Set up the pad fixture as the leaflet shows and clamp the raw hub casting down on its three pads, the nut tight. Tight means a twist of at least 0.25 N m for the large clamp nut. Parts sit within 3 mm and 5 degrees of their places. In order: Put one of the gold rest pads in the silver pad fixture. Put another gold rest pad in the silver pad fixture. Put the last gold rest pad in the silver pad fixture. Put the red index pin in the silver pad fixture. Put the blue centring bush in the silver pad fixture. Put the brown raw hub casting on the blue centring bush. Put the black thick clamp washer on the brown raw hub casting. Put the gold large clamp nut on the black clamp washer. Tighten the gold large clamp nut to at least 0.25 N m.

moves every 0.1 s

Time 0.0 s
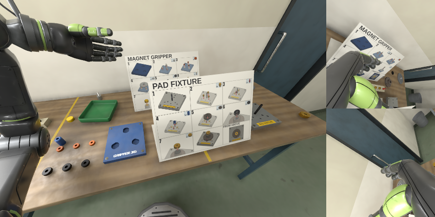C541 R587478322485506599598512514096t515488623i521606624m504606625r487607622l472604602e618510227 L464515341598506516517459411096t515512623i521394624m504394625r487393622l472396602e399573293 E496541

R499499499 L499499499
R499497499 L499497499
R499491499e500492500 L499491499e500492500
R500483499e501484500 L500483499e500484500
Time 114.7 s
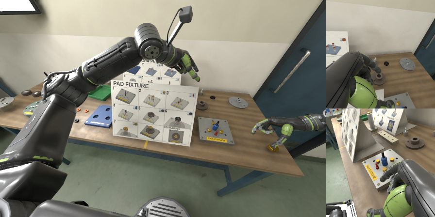C544 R608604312440568458443499582040t515509624i515584625m507543574r490540566l479539559e624583245 L532549350572568487482500402040t515491624i515415625m506457574r490460566l478461559e424550319 E510544

hold
hold
R498499502500504500500t500503500i500496500
R496499506500508500500t500508500i500492500m500500498r500501498l500500498
R493500516500511500500t500503500i500497500m499500500r500501500l501500500
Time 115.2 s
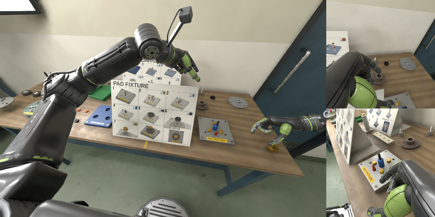C544 R607604314437568463449500586033t515513625i515579625m507543573r490540565l478539559e625584244 L532549350572568487483500402040t515491624i515415625m506457574r490460566l478461559e424550319 E510544

R489502527500514500500t500499500i500502500r500500501
R484504537500517500500m500500502l500500501
R481505543500518500500e493505513
R480506546500518500500
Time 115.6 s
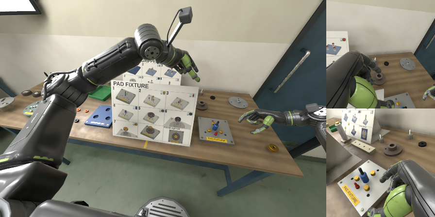C544 R601607332429568479472500596037t515511625i515582625m506543574r490540566l478539559e622587247 L532550350572568487483500402040t515491624i515415625m506457574r490460566l478461559e424550319 E510544

R480506546500518500500
R478508545500519500500
R478508544501519500500
R478508544501519500500
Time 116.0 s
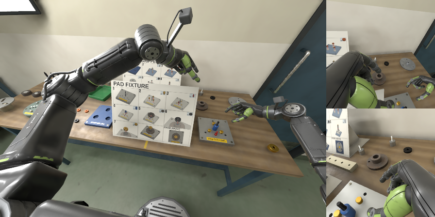C544 R593611353426567499499500600037t515511625i515583625m506543575r490540566l478539560e617590254 L532550349572568487483500402040t515491624i515415625m506457574r490460566l478461559e424550319 E510544

R478507544501519500500
R478506545501519500500
R479505546501519500500
R480504545500519499500
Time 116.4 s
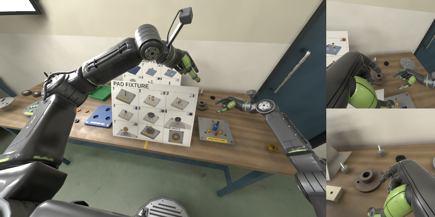C544 R584614374428567520526500596037t515511625i515583625m506543575r490540566l478539560e610593264 L532550349572568487483500402040t515491624i515415625m506457574r490460566l478461559e424550319 E510544

R481503542500518499500
R482503535501515500500
R484506527501513500500e483499519
R486508518500510499500
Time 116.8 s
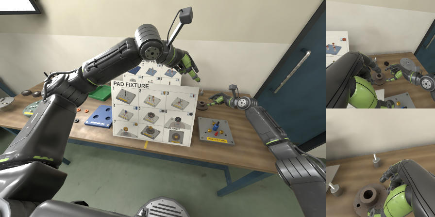C544 R578617389434567534546500589037t515511625i515583625m506543575r490540566l478539560e602592273 L532549349572568487483500402040t515491624i515415625m506457574r490460566l478461559e425550319 E510544

R489506510500507499500
R494504504
hold
hold
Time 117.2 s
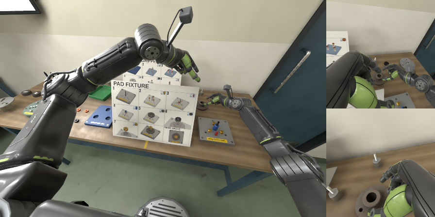C544 R576619391436567537550500587037t515511625i515583625m506543575r490540566l478539560e600593275 L532549349572568487483500402040t515491624i515415625m506457574r490460566l478461559e425550319 E510544

hold
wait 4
R495506501
R490513503
R487514504
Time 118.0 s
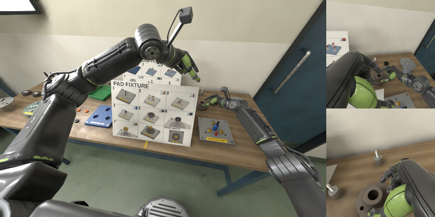C544 R573623392436567537550500587037t515511625i515583625m506543575r490540566l478539560e598594276 L532549349572568487483500402040t515491624i515415625m506457574r490460566l478461559e425550319 E510544

R490511504
R494508502501501500500
R498504499
R499501498500500500500
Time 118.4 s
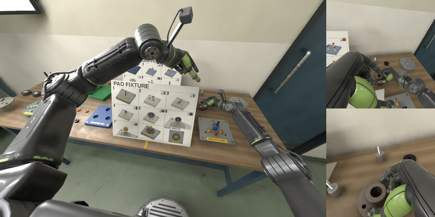C544 R572626393436567538550500586037t515511625i515583625m506543575r490540566l478539560e595596277 L532549349572568487483500402040t515491624i515415625m506457574r490460566l478461559e425550319 E510544

hold
R499498499
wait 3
Rt500506500i500495500
hold
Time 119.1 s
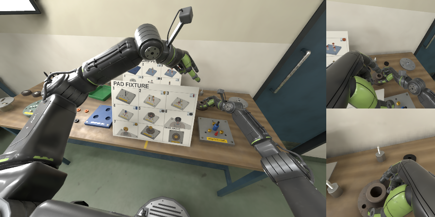C544 R571626393436567537550500586036t515512625i515582625m506543575r490540566l478539560e595596277 L532549349572568487483500402040t515491624i515415625m506457574r490460566l478461559e425550319 E510544

Ri500495500
Rt500504500i500495500
Rt500503500i500495500
Rt500504500i500495500
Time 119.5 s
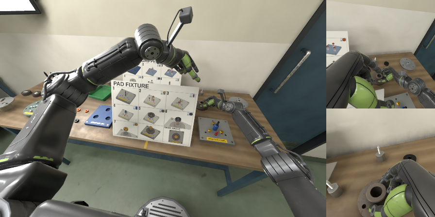C544 R572626393436567537550500586025t515518625i515574625m506543575r490540566l478539560e595596277 L532549349572568487483500402040t515491624i515415625m506457574r490460566l478461559e425550319 E510544

Rt500504500i500496500
Rt500500499i500499500
Rt501510498i501490498m500500498r500500499l501500499
Rt502521495i503479495m500500497r500500497l501500497
Rt503529492i504472491m500500497
Rm500500497r500500497
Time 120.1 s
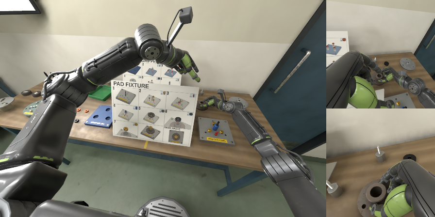C544 R572626393436567537550500586022t515521624i516572625m507543572r490540563l479539557e595596277 L532549349572568487483500402040t515491624i515415625m506457574r490460566l478461559e425550319 E510544

R499496498t502528492i503472491m500500497r500500497l501500497
R499492498m500500497
R500490498500498500500m500500497r500500497
R500489496501495500500m500500497r500500497l500500498
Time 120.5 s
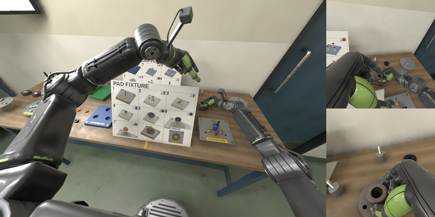C544 R571625392435567535548501588022t513521624i514572625m507543568r490540560l479539554e595595277 L532549349572568487483500402040t515491624i515415625m506457574r490460566l478461559e425550319 E510544

R501487490501491500500 L499498498
R502485482501488500500t506528492m500500497r500501498l500501498
R503479474501485500500
R503476466500483500500
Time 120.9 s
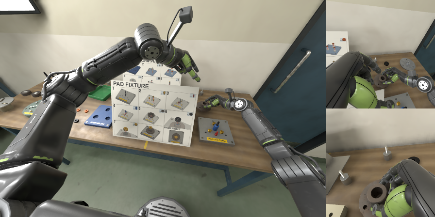C544 R572619384430567523530500595022t513521624i514572625m507543565r490540558l479540552e600594274 L532549349572568487483500402040t515491624i515415625m506457574r490460566l478461559e424550318 E510544

R503473462500482501500m500501498r500501499l500501499
R503472460500482501500
R502470461500482500500
R501469461500482500500i505473492m500501499r499501499l500501499
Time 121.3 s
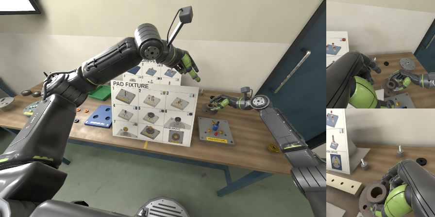C544 R573608367426567504504499600022t513521624i514572625m507544563r491541557l479541551e609592266 L532549349572568487483500402040t515491624i515415625m506457574r490460566l478461559e424550319 E510544

R501471463500482500500
R502476464499482500500e510489495
R502481467499482501500i503473491r500502499e508489498
R502487469499482501500
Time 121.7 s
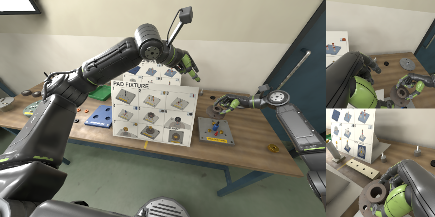C544 R574600351428567484478500598023t513521624i516572625m507545562r490543556l478542551e614588262 L532549349572568487483500402040t515491624i515415625m506457574r490460566l478461559e424550319 E510544

R502492473500482500500
R501496478500483500500t507529492
R500499483499485500500
R500501488499487500500
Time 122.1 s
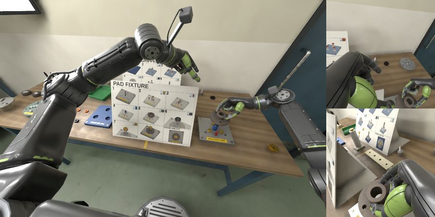C544 R575600342434567467456500590023t514521624i516572625m507545562r490543556l478542551e614587263 L532549349572568487483500402040t515491624i515415625m506457574r490460566l478461559e424550319 E510544

R499501493500490500500
R499502496500493500500
R499504498500496500500
R499510499
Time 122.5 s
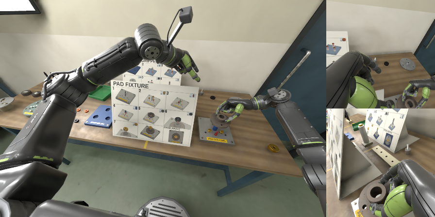C544 R575602340437567461448500585023t515521624i515572625m507545562r490543556l478542551e612586266 L532549349572568487483500402040t515491624i515415625m506457574r490460566l478461559e424550319 E510544

R499513499
R499512498
R499507499
R499502499
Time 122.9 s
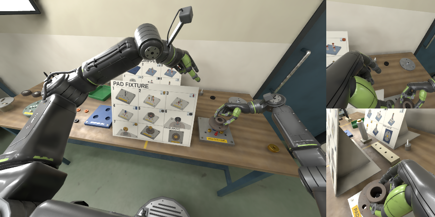C544 R575608341437567461448500585023t515521624i515572625m507545562r490543556l478542551e611589266 L532549349572568487483500402040t515491624i515415625m506457574r490460566l478461559e424550319 E510544

hold
hold
hold
hold
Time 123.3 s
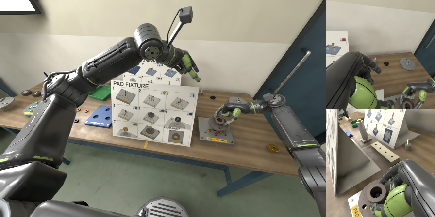C544 R575608340437567461448500585023t515521624i515572625m507545562r490543556l478542551e611589266 L532549349572568487483500402040t515491624i515415625m506457574r490460566l478461559e424550319 E510544

R499496499
R498496499
hold
hold
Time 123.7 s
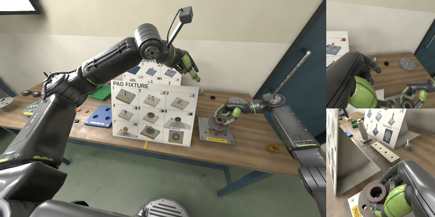C544 R575608340437567461448500585023t515521624i515572625m507545562r490543556l478542551e611589266 L532549349572568487483500402040t515491624i515415625m506457574r490460566l478461559e424550319 E510544

hold
R499500499499499500500
R498503499498499501500
R498504499
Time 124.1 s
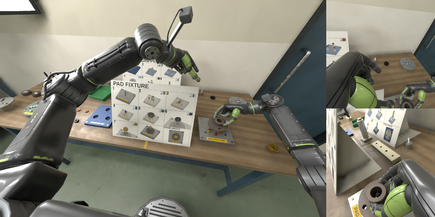C544 R574610340437566459447501585023t515521624i515572625m507545562r490543556l478542551e610589266 L532549349572568487483500402040t515491624i515415625m506457574r490460566l478461559e424550319 E510544

R499503499
R499503499
R499504499
R499504499
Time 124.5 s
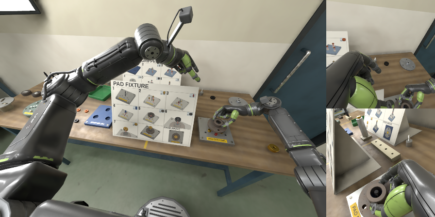C544 R575613340436566459447501585023t515521624i515572625m507545562r490543556l478542551e610590266 L532549349572568487483500402040t515491624i515415625m506457574r490460566l478461559e424550319 E510544

R499503499
R499503499t506529491
R499504499
R499504499
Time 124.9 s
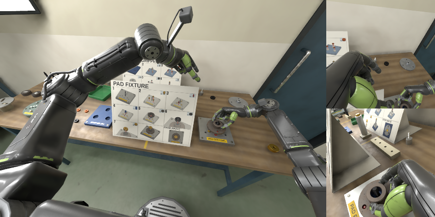C544 R574616340436566459447501585023t515521624i515572625m507545562r490543556l478542551e609591266 L532549349572568487483500402040t515491624i515415625m506457574r490460566l478461559e424550319 E510544

R499503499
hold
hold
hold
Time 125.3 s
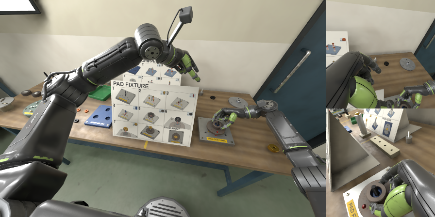C544 R575617340436566459447501585023t516521624i515572625m507545562r490543556l478542551e609592266 L532549349572568487483500402040t515491624i515415625m506457574r490460566l478461559e424550319 E510544

R498498498t503515497i501486497
R498497498t499500500i500499500
R499494499t500498500i500502500
R500493499t501496500i501504500
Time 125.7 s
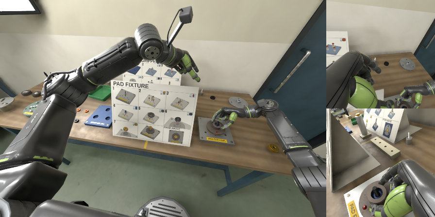C544 R574616341436566460447500585026t515518624i515574625m507545562r490543556l478542551e609592266 L532549349572568487483500402040t515491624i515415625m506457574r490460566l478461559e424550319 E510544

R504492501500502499500t501490500i500510500m500499503r500499502l500499501
R510490503500504499500t500489500i500512500m500499506r500496504l500498505
R520489506500507499500t500493500i500507500r500499505l500499504
R528488507500510499500m500500506r500499503l501498504
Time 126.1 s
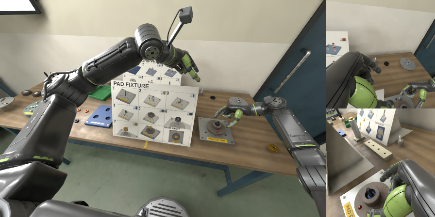C544 R581612343434566465454501589041t515508624i515585625m507544568r490541560l478540555e611589266 L532549349572568487483500402040t515491624i515415625m506457574r490460566l478461559e425550319 E510544

R533486510501513499500m500500506r500501504l501499504
R535484512501514499500t500501500l501499504
R532485511501513499500m500500503r500501503
R526488509501510499500r500500502l500500502
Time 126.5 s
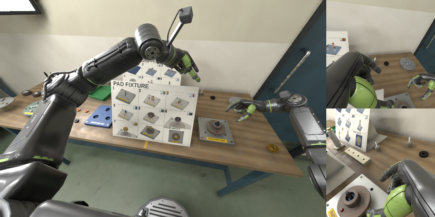C544 R596606349429567479472500596040t515509624i515584625m507544573r490542564l479539559e614585265 L532549349572568487483500402040t515491624i515415625m506457574r490460566l478461559e424550319 E510544

R519491507501508499500
R512493504500507499500r500499501e504493499
R505496501500504499500r500499501
hold
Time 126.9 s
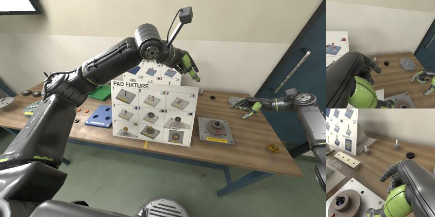C544 R601604351428568485480500598040t515509624i515584625m507544574r490541565l479539560e615582265 L532549349572568487483500402040t515491624i515415625m506457574r490460566l478461559e424550319 E510544

Rr500499501
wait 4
R498499499
hold
hold
hold
L490499500
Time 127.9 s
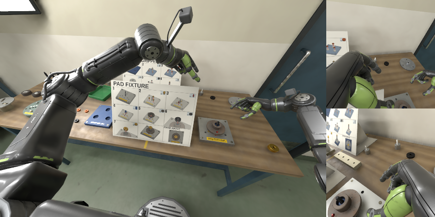C544 R600604351428568485479500598040t515509624i515584625m507544574r490540566l479539560e615582265 L532549349572568487483500402040t515491624i515415625m506457574r490460566l478461559e424550319 E510544

L481498502
L473498504e479501493
L470498504
L473498504
